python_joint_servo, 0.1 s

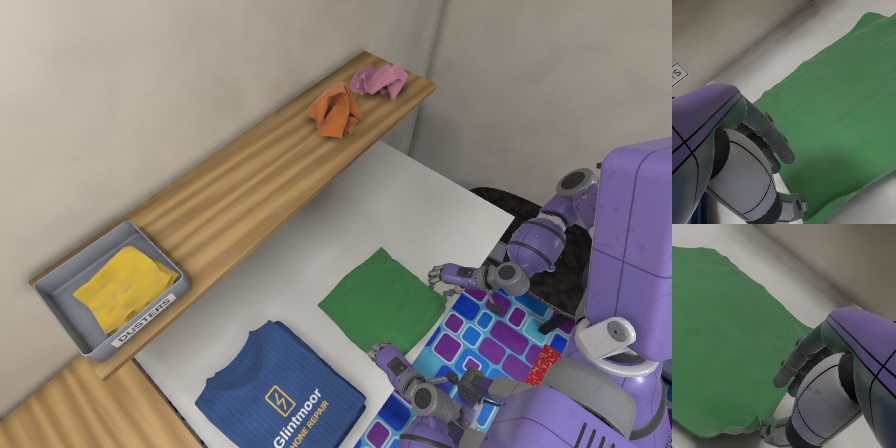R joints 81 63 -116 138 -18 -65 101, 344 -142 823, 19 10 -98, 96 20 21, 29, tips 15 25 124, 21 68 125, 4 69 125, -13 69 121. L joints 25 56 -53 138 -11 -60 66, 346 128 822, 19 -9 -98, -96 21 -21, 28, tips 15 -25 124, 21 -68 125, 4 -68 125, -13 -69 122. Torso joints 450. Base. Camera 304 392 1826, 36 -42 -83, -76 -65 0
right.servo_j([1.407, 1.096, -2.018, 2.409, -0.311, -1.139, 1.754])
right.gripper.move(0.029)
right.move_thumb(0.015, 0.025, 0.124)
right.move_index(0.021, 0.068, 0.125)
right.move_middle(0.004, 0.069, 0.125)
right.move_ring(-0.013, 0.069, 0.121)
left.servo_j([0.439, 0.978, -0.922, 2.402, -0.187, -1.054, 1.154])
left.gripper.move(0.028)
left.move_thumb(0.015, -0.025, 0.124)
left.move_index(0.021, -0.068, 0.125)
left.move_middle(0.004, -0.068, 0.125)
left.move_ring(-0.013, -0.069, 0.122)
torso.move(0.450)
base.move(0.000, 0.000, 0.000)

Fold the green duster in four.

right.servo_j([1.453, 1.115, -2.043, 2.445, -0.290, -1.148, 1.748])
right.move_thumb(0.015, 0.024, 0.124)
right.move_index(0.021, 0.069, 0.125)
left.servo_j([0.444, 0.999, -0.911, 2.440, -0.164, -1.077, 1.152])
left.move_middle(0.004, -0.069, 0.125)
